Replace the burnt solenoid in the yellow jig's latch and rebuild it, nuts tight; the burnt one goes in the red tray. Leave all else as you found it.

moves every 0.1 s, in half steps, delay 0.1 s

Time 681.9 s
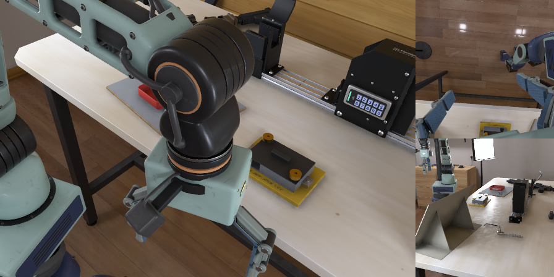C543 R496610318500600499407500538138e424535369

hold
B502498495
B507493482
B513487465
B518480450
B522476440
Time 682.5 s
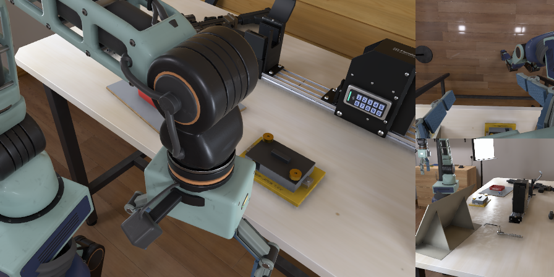C543 R497610312500600499411501546138e430535369

B524474436
B523475436
B521477442
B517481451
B512487467
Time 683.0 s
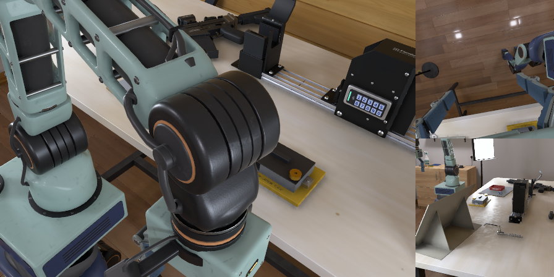C543 R498610297500600499424500565138e445535368

B506494483
hold
hold
hold
hold
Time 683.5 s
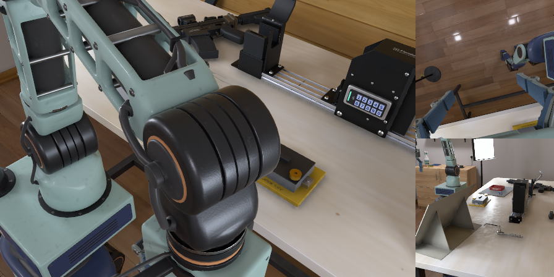C543 R497610295500600499426500567138e447535368

R506500508500514500460
R511500521502532499460
R522500543502556499460
R532500560501578502460
R543498580501588502460
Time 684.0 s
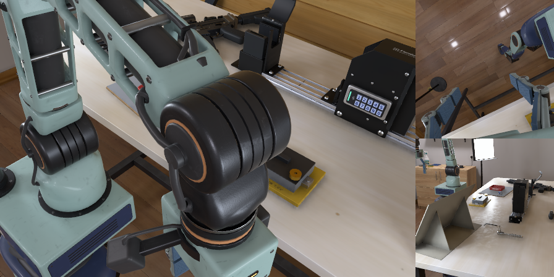C543 R502610304500600500458500591102e446534371

R552498595500596500460
R555500605500598500460
R558502606500596500468
R560512605503598501500
R558522606503598501500
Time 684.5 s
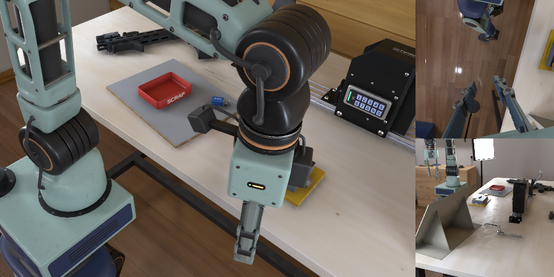C543 R515611329500600499538501592040e444533378

R558538606502598499500
R557552608502598499500
R556566606502598499500
R557574604500598500500
R558572606500598500500
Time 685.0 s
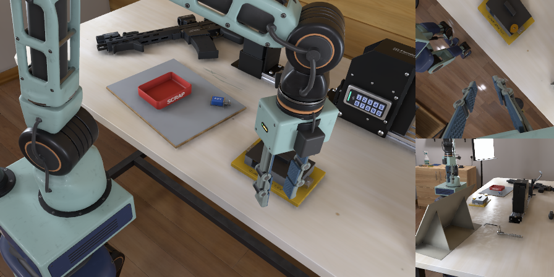C543 R533626361499600499599501515041e452534381

R558564606501598497500e553514501
R556554602501598497500e556516504
R554546597499598498500e558518514
R548538586499594498500e552518521
R539530570501588497500
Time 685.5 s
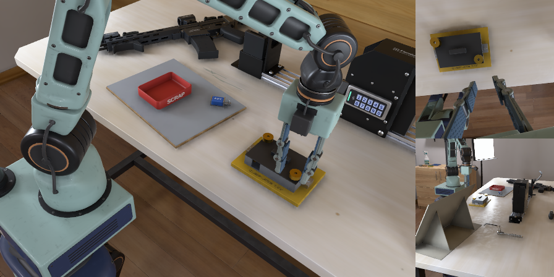C543 R548641388499600499573500431041e467539384

R526520545501566497500
R515512526502542499500
R507504510502520499500
hold
R500500500
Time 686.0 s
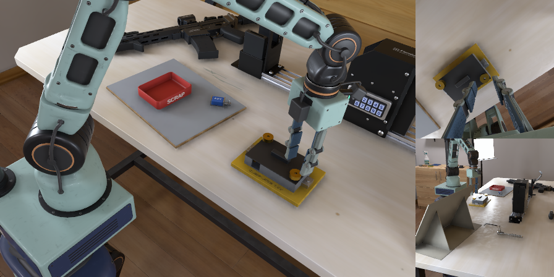C543 R552644395500600500544500410041e472541387

hold
R500502500500500500500
R502506499500502500500
R503512501
R503524501
